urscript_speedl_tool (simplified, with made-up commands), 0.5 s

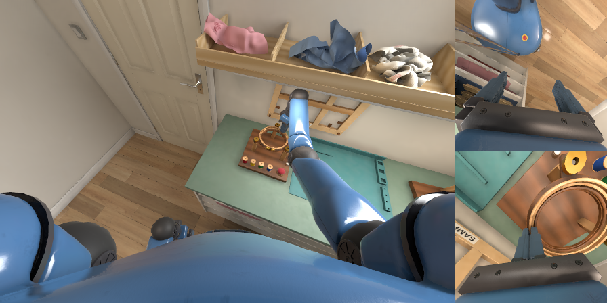R 322 662 583, 0 100 0, -79 0 -61, 5. L -212 789 60, 0 100 0, -100 0 0, 94. Base. Camera 1630, 0 84 55, 100 0 0

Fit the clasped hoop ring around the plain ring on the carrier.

right: speedl(in_tool([0.001, 0.001, 0.004, -0.01, 0.01, 0.00]), a=5)
right: rq_move(202)
left: speedl(in_tool([0.000, 0.000, 0.000, 0.00, 0.00, 0.00]), a=5)
left: rq_move(0)
set_base([0.000, 0.000, 0.000])
